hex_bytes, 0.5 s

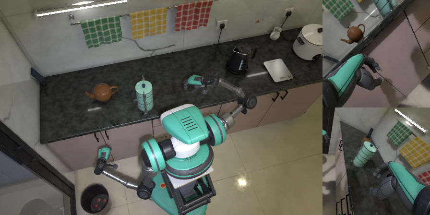R 177 1374 975, -16 98 8, -88 -18 45, 36, tips 15 21 124, 24 72 125, 6 72 125, -10 40 66, -21 39 59. L -393 1771 693, 1 93 37, -5 37 -93, 22, tips 14 -28 124, 24 -66 126, 6 -65 125, -10 -41 66, -21 -39 59. Base. Camera 2518, -1 85 52, 100 1 0

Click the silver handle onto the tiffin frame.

8008008008008008009E780080080080080080080080080080080080080080080097AA7DC26601820854C34800800800800800800800800800800800800800800800800800800
